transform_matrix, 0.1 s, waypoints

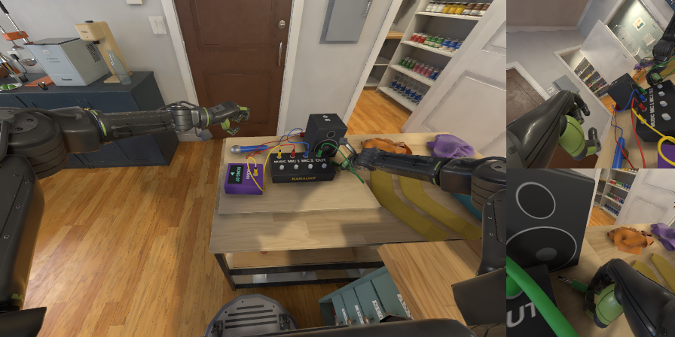R 622 -453 16, 28 24 -93, 66 -75 0, 0, tips 18 37 105, 19 52 107, 7 44 69, -10 40 61, -21 40 55. L 658 -13 239, 35 -51 -79, -37 69 -62, 14, tips 17 -27 106, 17 -68 108, 7 -44 74, -10 -40 66, -21 -39 60. Base. Camera 105 -8 578, 70 -6 -72, -8 -100 0
right matrix: 0.701 0.656 0.279 0.622 0.610 -0.755 0.242 -0.453 0.369 0.000 -0.929 0.016; gripper: 0.000; thumb: 0.018 0.037 0.105; index: 0.019 0.052 0.107; middle: 0.007 0.044 0.069; ring: -0.010 0.040 0.061; little: -0.021 0.040 0.055
left matrix: -0.858 -0.372 0.354 0.658 -0.511 0.695 -0.506 -0.013 -0.058 -0.615 -0.786 0.239; gripper: 0.014; thumb: 0.017 -0.027 0.106; index: 0.017 -0.068 0.108; middle: 0.007 -0.044 0.074; ring: -0.010 -0.040 0.066; little: -0.021 -0.039 0.060
base: 0.000 0.000 0.000

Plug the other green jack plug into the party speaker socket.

right matrix: 0.702 0.657 0.277 0.615 0.610 -0.754 0.243 -0.462 0.368 -0.002 -0.930 0.015; thumb: 0.021 0.056 0.093; index: 0.024 0.035 0.094; middle: 0.007 0.044 0.066; ring: -0.010 0.040 0.059
left matrix: -0.856 -0.371 0.359 0.659 -0.513 0.696 -0.502 -0.012 -0.064 -0.614 -0.786 0.239; gripper: 0.015; thumb: 0.017 -0.026 0.106; ring: -0.010 -0.039 0.064; little: -0.022 -0.039 0.059
base: 0.000 0.000 0.001
